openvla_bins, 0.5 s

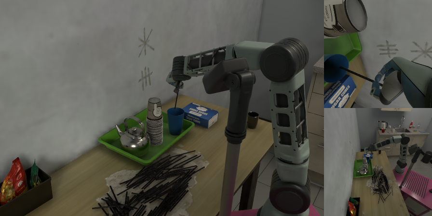R 77 -98 1458, 45 40 80, -77 -28 58, 0, tips 16 30 90, 16 44 92, 6 37 57, -8 34 51, -18 34 46. Camera 852, 0 -88 -48

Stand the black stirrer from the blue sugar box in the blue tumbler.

129 183 159 127 133 112 0 127 128 128 128 128 128 128 128 128 128 128 128 128 128 128
